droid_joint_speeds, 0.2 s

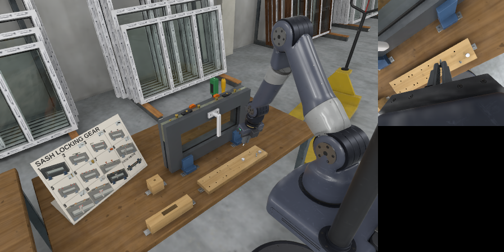R joints 11 49 107 0 8 2, 480 -81 871, 27 -5 -96, -22 -98 -1, 8. Torso joints 588. Base. Camera -145 659 1629, 68 -46 -57, -59 -81 -6

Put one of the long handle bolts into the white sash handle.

[-0.25, -0.30, 0.51, 0.00, -0.72, 0.67, 1.00, 0.000, 0.000, 0.000, 0.00]
